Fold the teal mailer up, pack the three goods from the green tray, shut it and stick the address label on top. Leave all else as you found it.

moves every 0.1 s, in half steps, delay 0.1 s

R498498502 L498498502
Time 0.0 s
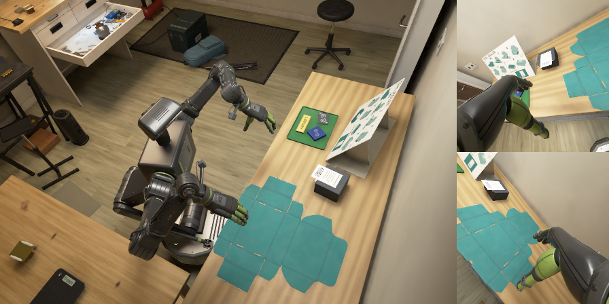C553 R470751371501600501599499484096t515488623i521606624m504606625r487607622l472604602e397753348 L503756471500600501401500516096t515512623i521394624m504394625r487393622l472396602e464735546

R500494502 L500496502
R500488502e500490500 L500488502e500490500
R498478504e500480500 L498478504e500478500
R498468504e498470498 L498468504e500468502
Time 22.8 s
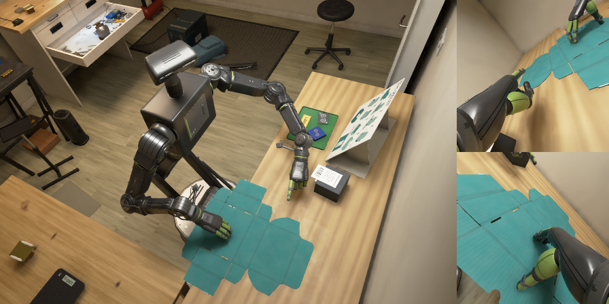C553 R449816386503600499597497475096t515487623i521606624m504605625r487607622l472604602e358796416 L536810425491593465523536591000t528417588i527356597m505460564r491462558l479462554e524761533

R494514504488500478500 L498508498
R494514504488500476500e469496572 L498508498
R494514502488500474500t500502501m500502500 L500508498
R496514502486502474500m500502500 L500508498
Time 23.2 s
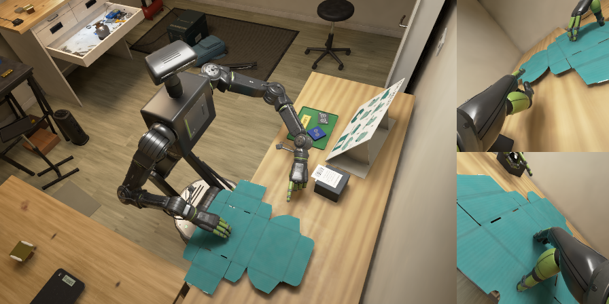C553 R449818386521597490595477477096t515486622i521606624m504606626r487607622l472604602e351794431 L535812425491593465523536591000t528417588i527356597m505460564r491462558l479462554e523762531

R498514500486502474500t501503501 L500508498
R498514500488500476500 L498508494
R498510498492500486500 L492512474500498498500
Rt501504501 L485516452500496498500e497500458
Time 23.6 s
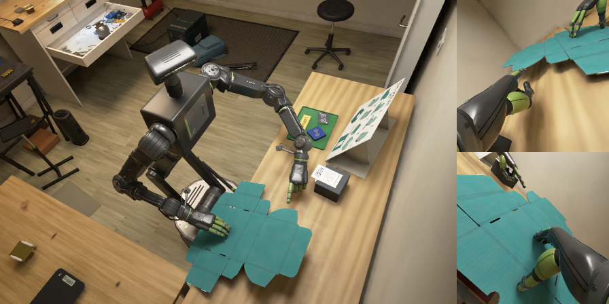C553 R448819387539590480588458480096t515486622i521606624m504607625r487607622l472604602e345790439 L535814423491593465523536591000t528417588i527356597m505460564r491462558l479462554e522764529

Rt501504501 L481520442500496498500
L485518440500494498500
Rm499500500 L483518442502494498500
Rt500505502 L483518444502494496500
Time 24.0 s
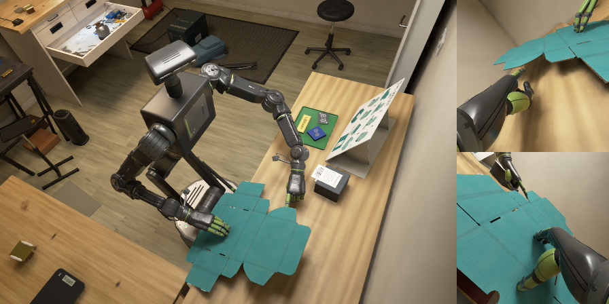C553 R448819386539590479588457481096t515486622i521606624m505608625r487607622l472604602e345790439 L531818411494594465520535591000t528417588i527356597m505460564r491462558l479462554e520765517

L483518444500494496500
R504504498502500502500m498499500 L485516446500494498500
R506502498508500512500 L490508468
R506498498514500524500 L498502490
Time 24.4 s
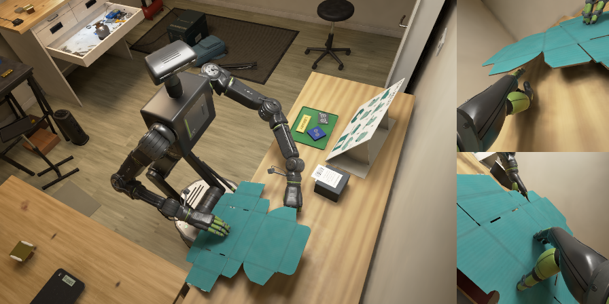C553 R448819387538590480589458480096t515487623i521606624m504608625r487607622l472604602e346791438 L527822399497594466517534592000t528417588i527356597m505460564r491462558l479462554e515766506

R506496498516500530500t500505501
R506498498516500530500m500498501
R504500498516500530500m500497501 Li500500499
R504502498516500532500m501497501 Li501497496
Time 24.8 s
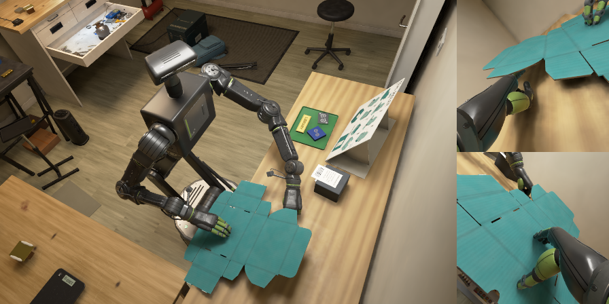C553 R449817386520598490595478477096t515490623i521606624m503608624r487607622l472604602e353796426 L527822398497594466517534592000t528417588i527357597m505460564r491462558l479462554e515766506

R504504498518500532500t500501500m501496502 Li501496494
R502508498518500530500 Li501498496
R498512500512500522500m501496503
Rt500499500m501495503 Li500502502
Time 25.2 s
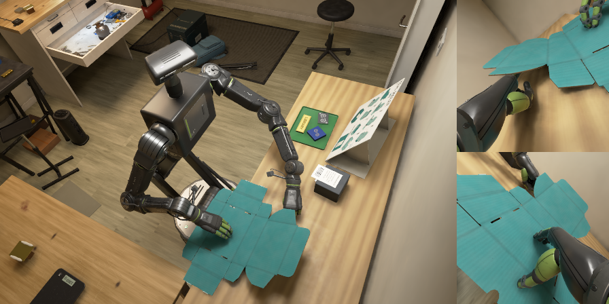C553 R450816386503600500597497476096t515491623i521606624m503608624r487607622l472604602e360796414 L527823398497594466517534593000t528417588i527355594m505460564r491462558l479462554e515766506

Li499503505
Rt500499499m501495502 Li499504506
Rm501494502 Li499504506
R496514502t500500499 Li499504505
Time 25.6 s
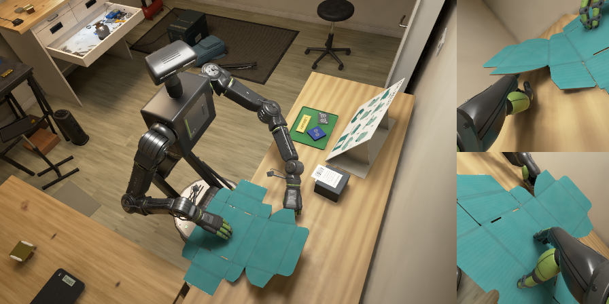C553 R450816386502600500597498475096t516491623i521606624m503608625r487607622l472604602e360796414 L527822398497594466517534592000t528417588i527358599m505460564r491462558l479462554e515766506

Rt500502501m502494503e510504496 Li499501501
Rt500500501m502493503 Li500497497
Rt500498500 Li501495494
Rt500497499 Li502496494
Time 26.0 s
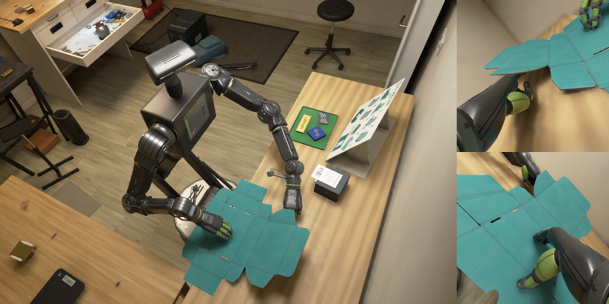C553 R450816386502600500597498475096t516491623i521606624m504608625r487607622l472604602e360797415 L527822398497594466517534592000t528417588i526358599m505460564r491462558l479462554e515766506

Rt499497499 Li502496494
Rm501493502 Li502496494
Li501497496
Li500500499
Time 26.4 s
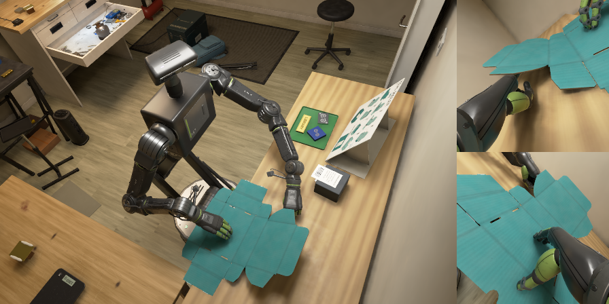C553 R450816386502600500597498475096t515488623i521606624m504607625r487607622l472604602e360797415 L527823398497594466517534592000t528417588i528354593m505460564r491462558l479462554e515766506

Li499503504
R494516504 Li498505507
Li497504506
Li498505506
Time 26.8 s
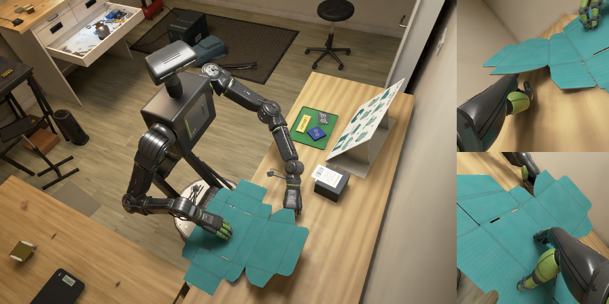C553 R450816386502600500597498475096t515488623i521606624m504607625r487607622l472604602e360797415 L527822398497594466517534592000t528417588i527356596m505460564r491462558l479462554e515766506

Rm500492501 Li499502503
Li501499499
Rm500492502 Li503495494
Li503496494
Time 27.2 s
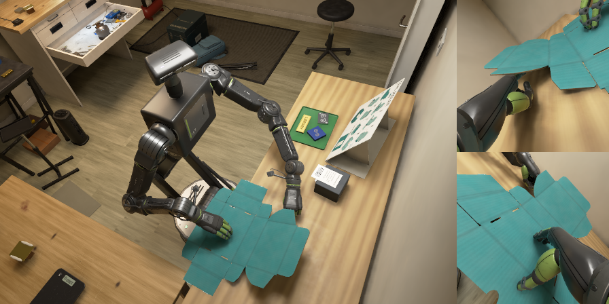C553 R450816386502600500597498475096t515488622i521606624m504607624r487607622l472604602e360797415 L527822398497594466517534592000t528417588i525360601m505460564r491462558l479462554e515766506

Rt501500501 Li503496494
Li502496494
Rm501491503 Li501497495
Li498499498
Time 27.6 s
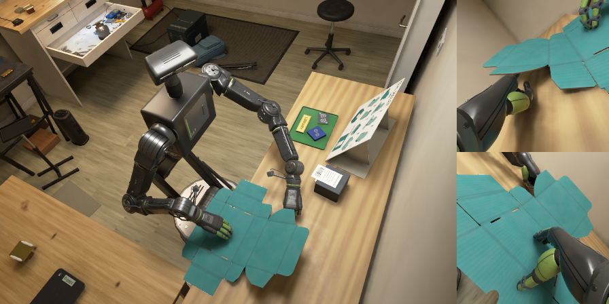C553 R450816386502600500597498475096t515488623i521606624m504607625r487607622l472604602e360797415 L527823398497594466517534592000t528417588i529354594m505460564r491462558l479462554e515766506

Li496501503
Li495504506
hold
Rm501491502 Li499507508
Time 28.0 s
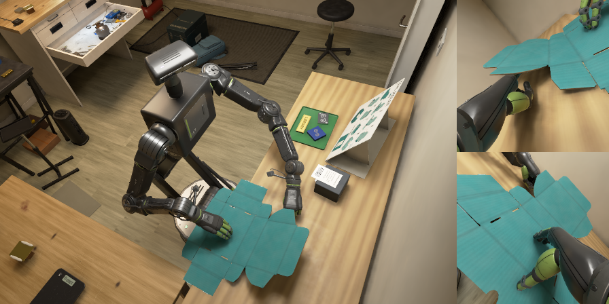C553 R450816386502600500597498475096t515488623i521606624m504607625r487607622l472604602e360797415 L527822398497594466517534592000t528417588i524357598m505460564r491462558l479462554e515766506

Li503495494
Rt501501499 Li506495495
Rm501490502 Li507496495
Rt500501500 Li507496494
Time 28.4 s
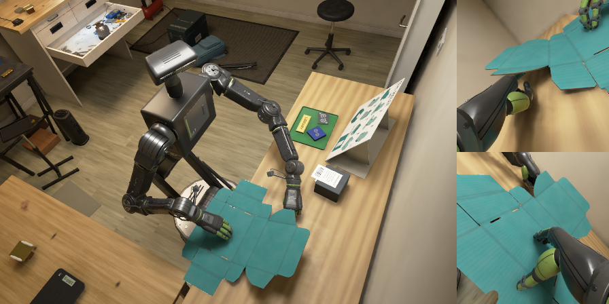C553 R450816386502600500597498475096t516488623i521606624m504607625r487607622l472604602e360797415 L527822398497594466517534592000t528417588i528357597m505460564r491462558l479462554e515766506

Li503496494
Rt499499501 Li498496494
Li493496495
Rm501491503 Li490500499
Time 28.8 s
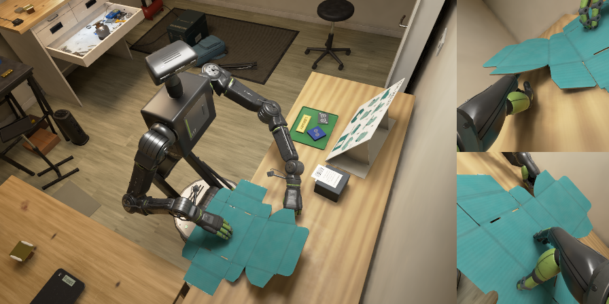C553 R450816386502600500597498475096t515488623i521606624m504607625r487607622l472604602e360797415 L527823398497594466517534592000t528417588i530353592m505460564r491462558l479462554e515766506

Li490503503
Li494506506
Li500508510
Rm500490502 Li508507509
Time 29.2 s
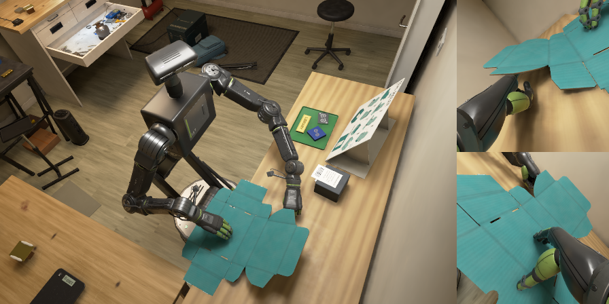C553 R450816386502600500597498475096t515488623i521606624m504607625r487607622l472604602e360797415 L527822398497594466517534592000t528417588i519356594m505460564r491462558l479462554e515766506

Li512505507
Li512501501
Li511496494
Rm501490502 Li504496494
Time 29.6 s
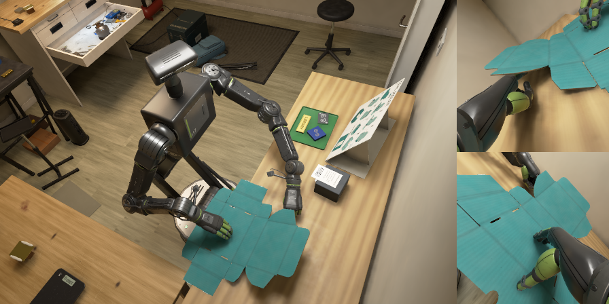C553 R450816386502600500597498475096t515488623i521606624m504607625r487607622l472604602e360797415 L528822398497594466517534592000t528417588i531362603m505460564r491462558l479462554e515766506

Li495495494
Li488495493
Rt500501500 Li488493491
Li488494492
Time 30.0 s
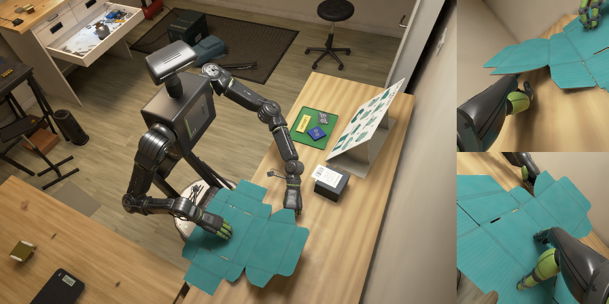C553 R450816386502600500597498475096t515488623i521606624m504606625r487607622l472604602e360797415 L527823398497594466517534592000t528417588i527356595m505460564r491462558l479462554e515766506

Li492498498
Rt500501500 Li498503505
Rt501502500 Li508506509
Li511509512
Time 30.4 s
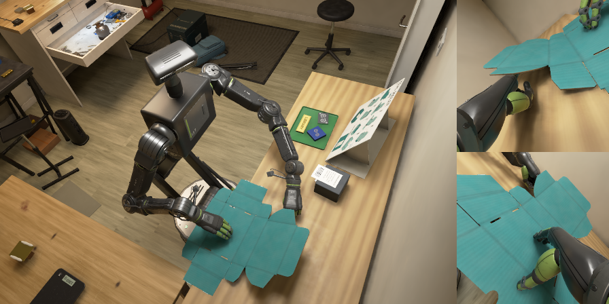C553 R450816386502600500597498475096t515488623i521606624m504607625r487607622l472604602e360797415 L527822398497594466517534592000t528417588i519354593m505460564r491462558l479462554e515766506

Rt500502500 Li511509509
Rt500502500 Li512503502
Rt500503500 L498492502500502500500i509496494
Rt500503501 L496474500498508500500i502495494
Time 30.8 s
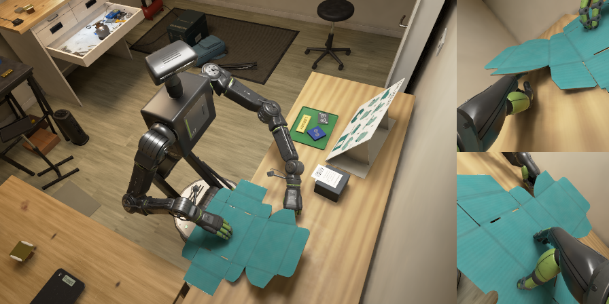C553 R450816386502600500597498475096t516490623i521606624m504607625r487607622l472604602e360797415 L528822398497594466517534592000t528417588i532363603m505460564r491462558l479462554e515766506

R494518504 L494452502500512500500i491495494e512476502
L484432510504518502500i488495493e522458506
R492518504506500510500 L474420518510518502500i488494492e528444510
L466418524514512500500i489495492e532432518
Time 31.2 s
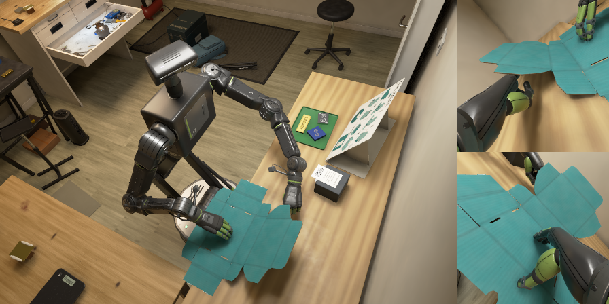C553 R450816386502600500597498475096t516492623i521606624m504606625r487607622l472604602e360797415 L525811400492595468526532591000t528417588i525356595m505460564r491462558l479462554e520758508

Rt500501500m501490503 L456424529518508496500i493499499e532418518
L448434535520506494500i501504507
L442440535520504494500i512504507
L435450537520504494500i512506508
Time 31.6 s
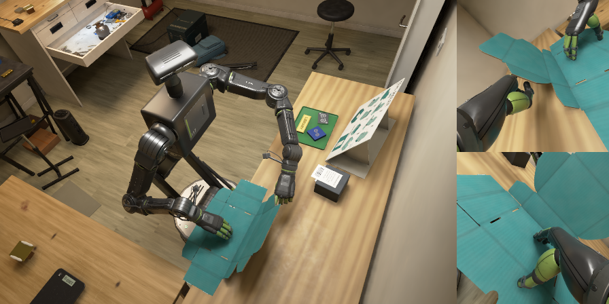C553 R450816386502600500597498475096t516492623i521606624m504607625r487607622l472604602e360797415 L515796407494598482532519593000t528417588i519355595m505460564r491462558l479462554e525740512

L431458539520504492500i512506507
L427470541518502492500i512497495e502432506
L423482543514502496500i508496494e498438502
L421496543508502498500i501495494e498458504
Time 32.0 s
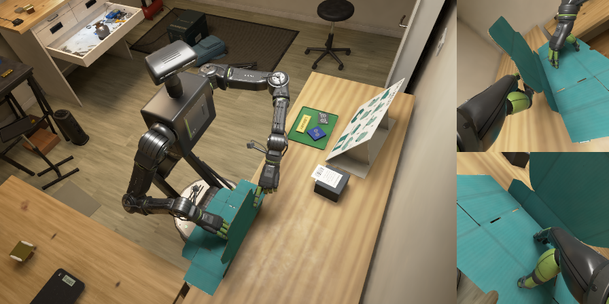C553 R450816386502600500597498475096t516492623i521606624m504607625r487607622l472604602e360797415 L502789415499600494534506594000t528417588i532360602m505460564r491462558l479462554e526728513

Rm501489502 L425510539504500498500i492495494e498474502
L436520533i488495493e498488498
L444528529i488495493e500502498
L448532527t500501498i493496493e500510496
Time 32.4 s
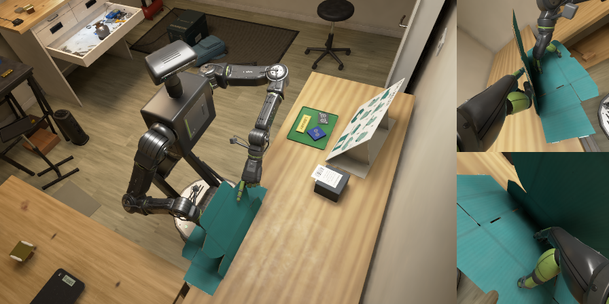C553 R450816386502600500597498475096t516492623i521606624m504607625r487607622l472604602e360797415 L485791425500600498534502594000t528417587i524354594m505460564r491462558l479462554e526722513

L456530523t501503500i502499498e500514494
L476518514t501505501i506501502e500510496
L492504504t501506502i506501502
Rm501488503 Lt501504501i510499498
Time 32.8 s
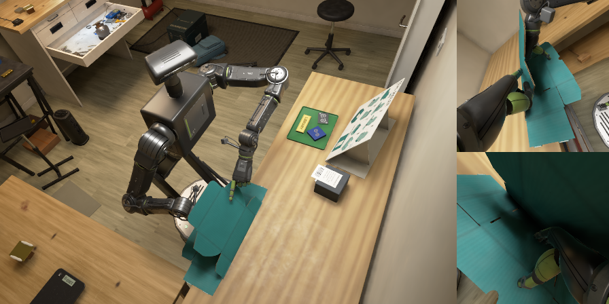C553 R450816386502600500597498475096t516492623i521606624m504607625r487607622l472604602e360797415 L478796428500600498534502594000t528419586i521353593m505460564r491462558l479462554e526724512

L508494500502502500500t501501498i513499498
L536470492508502496500t501497493i513498495
L564450485510504494500t502494489i513497494
Rt501501500 L580450481508502496500t500495498i505497494
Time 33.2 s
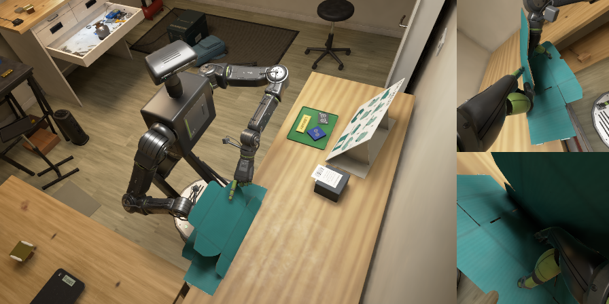C553 R450816386502600500597498475096t515492623i521606624m504607625r487607622l472604602e360797415 L484792427501600501534498594000t530420582i534352591m505460564r491462558l479462554e525719513

L590464485506502500500t497497505i497496494
L596478491t496499508i488497497
Rm501487503 L596492501t497500506i487500501
L594500517t498500503i487505508e508518528
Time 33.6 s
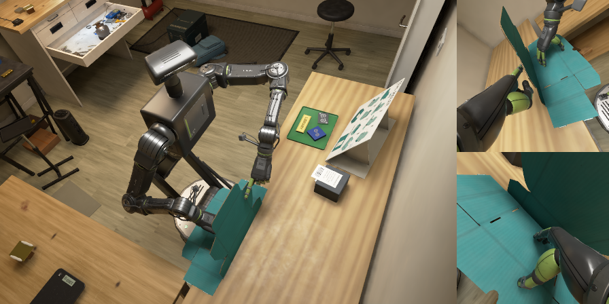C553 R450816386502600500597498475096t516493623i521606624m504607625r487607622l472604602e360797415 L501785424501600505535495594000t528416584i531348585m505460564r491462558l479462554e527721516

Rm500487503 L590504533i494508511
L581504553i502506508
L563504557i507501502
L534504534i507496495
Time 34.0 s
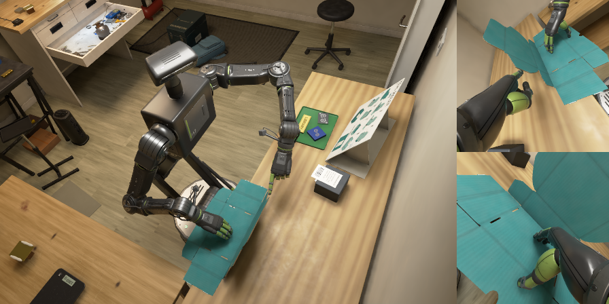C553 R450816386503600500597497475096t516493623i521606624m504607625r487607622l472604602e361798414 L521786431502600505535495594000t526416587i520357598m505460564r491462558l479462554e529726525

Rm501488502 L508500510i504496495
Li501499498
hold
Li500502502
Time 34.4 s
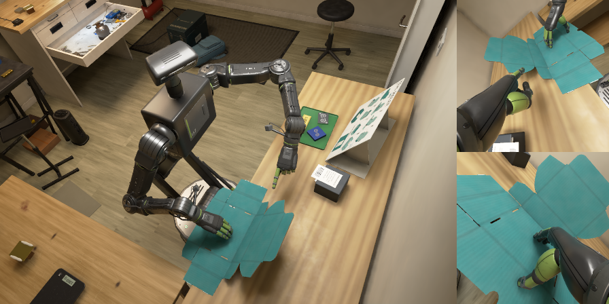C553 R450816386503600500597497475096t516493623i521606624m504606625r487607622l472604602e361798414 L525787436502600505535495594000t526416587i527354594m505460564r491462558l479462554e529727529

Li500502502
Rt499500500
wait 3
Rm502489502
L498502500
L494532504506492498500e500500492
L490572512514484494500e500504486
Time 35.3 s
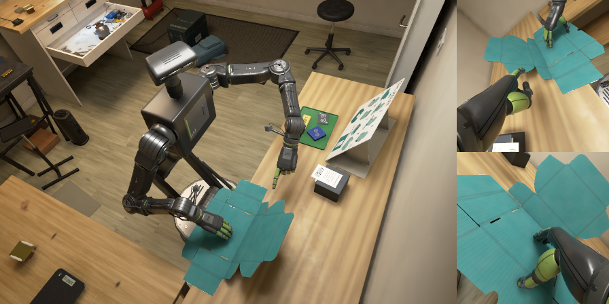C553 R450816386502600500597498475096t516493623i521606624m504606625r487607622l472604602e361797414 L525788436502600505534494594000t526416587i527357597m505460564r491462558l479462554e529727528

Re504498496 L486592510518482494500e498510472
L482596500520482494500e495518458
Rt499498500 L472578478516484496500e491520438
L461548453510490496500e483512428
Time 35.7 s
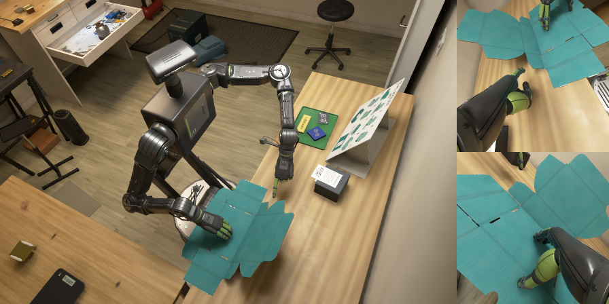C553 R450816386502600500597498475096t516492623i521606624m504606625r487607622l472604602e361797415 L521808437504598520521480596000t526416587i527357597m505460564r491462558l479462554e528731519

L446518469506492498500e487490448
Rt499500500m501489503 L436486505502494498500e496470488
Rm500489503 L432464519500492498500e500460506
L426466513500490500500e496462496
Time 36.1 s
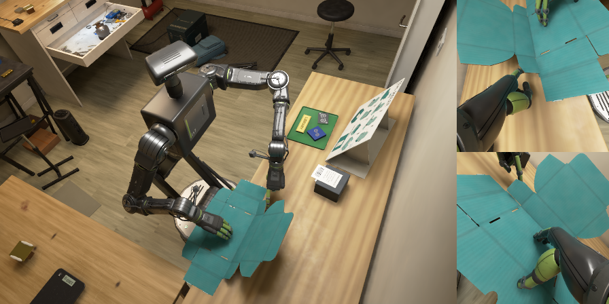C553 R450816385502600500597498475096t515491623i521606624m505606625r487607622l472604602e361797415 L510810433504597524514476596000t526416587i526357597m505460564r491462558l479462554e526726513

Rt500501500 L426474493500490500500i503501502e488466474
L426482475500490500500i504502503
L435498459500488502500
Rt501500500 L445510445500488502500i504500499
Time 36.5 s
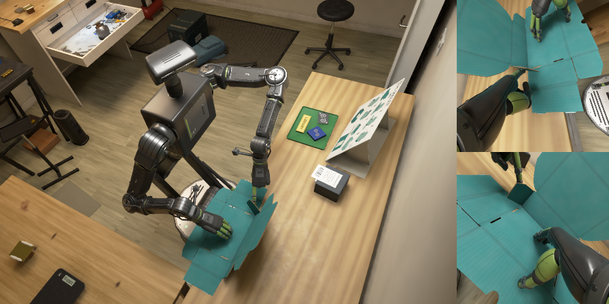C553 R450816386502600500597498475096t515492623i521606624m504607625r487607622l472604602e361797415 L495805432503597524507476597000t526416587i527358599m505460564r491462558l479462554e524721508

L465524438500492500500i502497495
L485534436500494500500i499494492
Rt501501500 L497526458i496492490
L498508486i494494493
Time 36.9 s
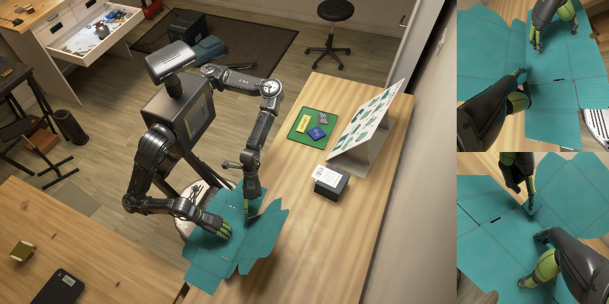C553 R450816386503600500597497475096t515492623i521606624m504607625r487607622l472604602e361797415 L487811418500597524500476597000t526416587i529355595m505460564r491462558l479462554e517728492

L486478510498504500500i493499499e500478502
Rt501501501 L468454524498508500500i495504506
L468450520496516500500i499508510
L478460506492524500500i504506507
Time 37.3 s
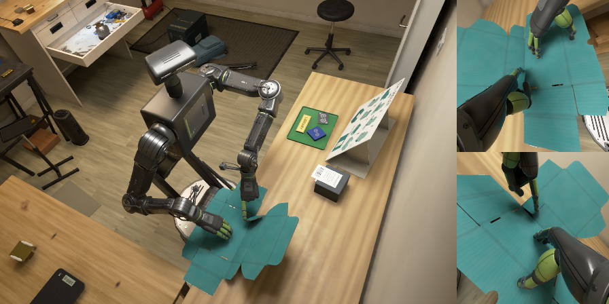C553 R450816386503600500597497475096t516492623i521606624m504607625r487607622l472604602e360797415 L482805419501597523505477597000t526416587i522354594m505460564r491462558l479462554e517722494

L488470494490526502500i505502502
R494518502t500499499 L494478488490526502500i504498498
R476502480 L500492482490524502500
R451482453504498510500 L502506474490520504500
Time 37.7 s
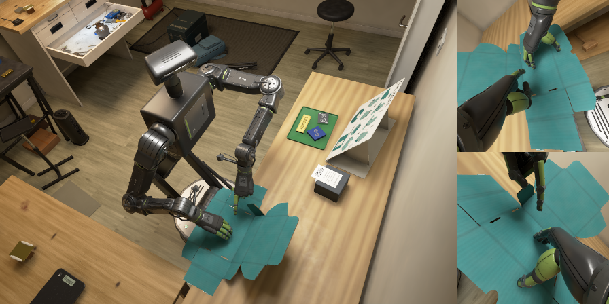C553 R450816386502600500597498476096t516493624i521606624m504607625r487607622l472604602e361797415 L480800418504599516522483596000t526416587i526357598m505460564r491462558l479462554e518722496

R427478447502494504500t499497500 L498512466490518504500
R411484459500488498500t499497500m499503499e442468521 L495512462490518504500
R400492471498486496500t499497500m499509498e439470543 L491512458492514502500
R398496479498486496500t500498500m499510498e445470549 L487512452494510502500e478558468
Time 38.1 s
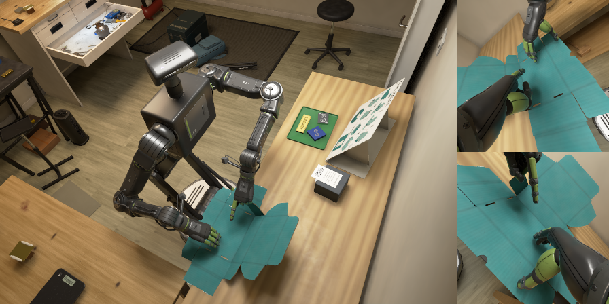C553 R432813375502600501598499482096t515489623i521606624m504598627r487607622l472604602e347789418 L480803408503600508538491592000t526416587i527356597m505460564r491462558l479462554e517731492

R400500487498486494500e453474557 L485516450e472574466
R402504499498488492500 L485522452e464570464
R410506529498492488500 L485530458e462564467
R421508559498494486500 L488542468e462568475
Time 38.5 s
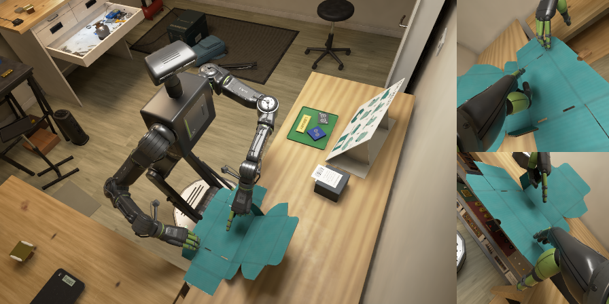C553 R410813373508600500599492491096t515487623i521606624m504606626r487607622l472604602e339784434 L476807397503600507541493591000t526416587i527356597m505460564r491462558l479462554e510746485

R431510577498496486500 L494550480e464566484
R437510579498498486500 L498554488
R459506553498500490500 L500548494
R486502520 L500536498
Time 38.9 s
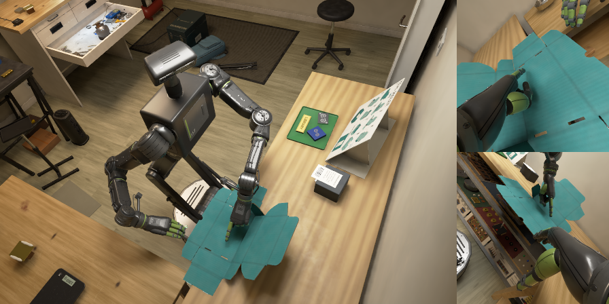C553 R396815389519598498598481494096t515488623i521606624m504606626r487607622l472604602e338780459 L474819393503600507541493591000t526416587i527356597m505460564r491462558l479462554e503757483

L500530500e488524500
L500528500e486532502
L502522502i500501500e488526502
Li499502502
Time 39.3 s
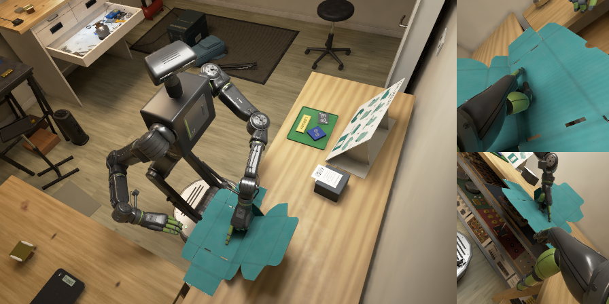C553 R395815390519598498598480494096t515488623i521606624m504606626r487607622l472604602e338780459 L474824392502600504541495591000t526416587i527352591m505460564r491462558l479462554e501763484

Lt501501500i499505506
R502500500 Lt504503499i499511512m501499499
Lt503505502i499511513m501498499
L504510506t501507503m501498499
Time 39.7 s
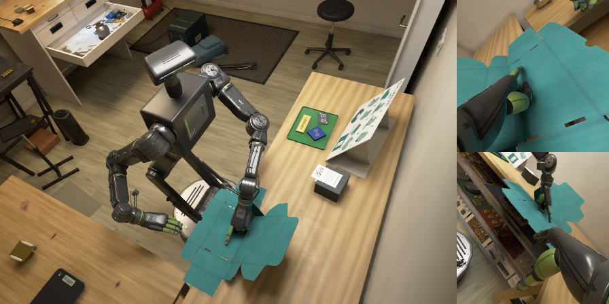C553 R395815390519598498598481494096t515488623i521606624m504606626r487607622l472604602e338780459 L474824392502600503541496591000t528418586i527353592m506460564r491462558l479462554e501763484

Lt500501498i499509511m501499500
R504500500 Lt502499495i499510511m500501501
Lt502496492i500511512
Lt501496495i500512513
